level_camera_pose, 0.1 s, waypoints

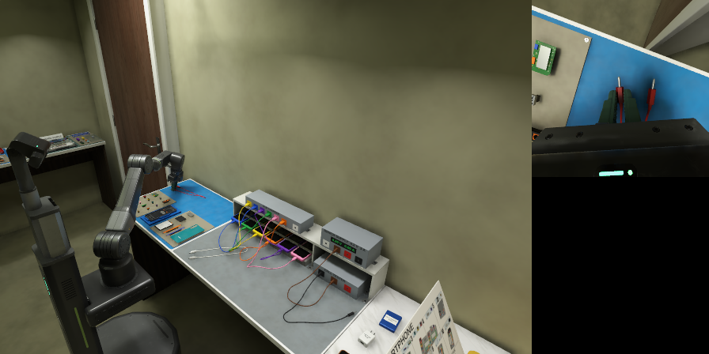R -593 997 1915, -24 97 8, 33 0 94, 10. Base. Camera 1013, 0 43 90, 100 -1 0
R352749729476597508533500594010 B500500500

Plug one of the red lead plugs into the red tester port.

R353737727480597510541499591000 B500501500
